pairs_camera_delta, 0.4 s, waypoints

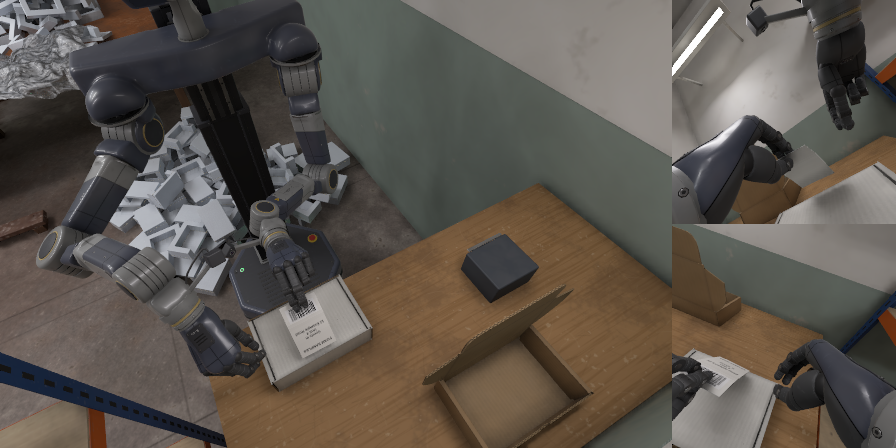R -150 235 645, 42 43 80, 45 66 -60, 5, tips 15 37 124, 23 57 125, 6 57 125, -10 40 66, -22 39 60. L -73 157 691, 45 89 -9, -16 18 97, 0, tips 15 -41 124, 24 -52 125, 6 -53 124, -10 -43 56, -22 -42 51. Base. Camera 1643, -8 -60 -79

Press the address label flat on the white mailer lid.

R: position x=+0 y=+0 z=+1 grip=+1 thumb thumb_x=+0 thumb_y=+0 thumb_z=+0 middle middle_x=+0 middle_y=+0 middle_z=+0 ring ring_x=+0 ring_y=+0 ring_z=+1 little little_x=+0 little_y=+0 little_z=+0 | L: position x=+1 y=-1 z=-1 rotation rx=+0.1 ry=+0.0 rz=+0.0 thumb thumb_x=+1 thumb_y=-8 thumb_z=-3 index index_x=-2 index_y=+6 index_z=-2 middle middle_x=+0 middle_y=+3 middle_z=-2 ring ring_x=+0 ring_y=+0 ring_z=+0 little little_x=+1 little_y=+0 little_z=+0 | base forward=+0 left=+0 turn_left=+0.0
